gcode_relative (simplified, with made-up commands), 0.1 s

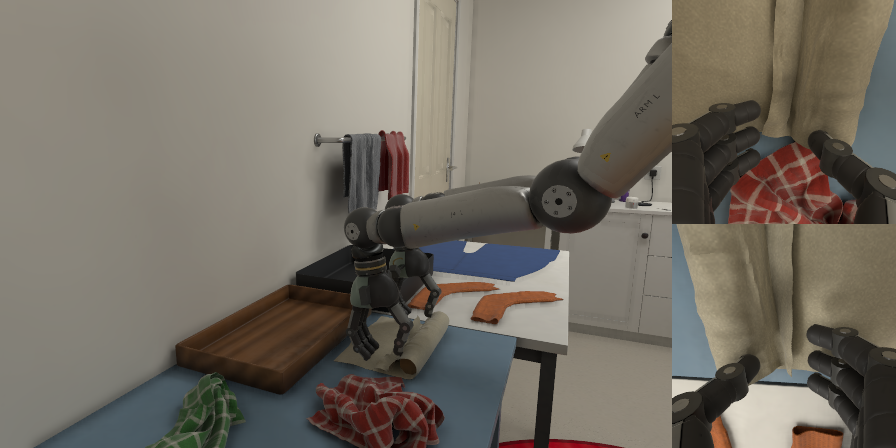R 572 -132 46, -17 0 -99, 99 1 -17, 38, tips 0 -29 145, 23 27 146, 0 27 147, -23 26 147. L 573 78 46, -18 0 -98, -98 0 18, 39, tips 0 29 145, 23 -27 146, 0 -27 146, -23 -27 147. Camera 283 869 448, 43 -88 -19, -90 -44 0

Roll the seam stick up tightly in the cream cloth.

T1 G91 G1 X1.0 Y0.0 Z-0.1 A0.0 B-0.4 C0.0 S38.5
T2 G91 G1 X0.4 Y0.2 Z-0.1 A0.0 B0.0 C0.0 S38.9
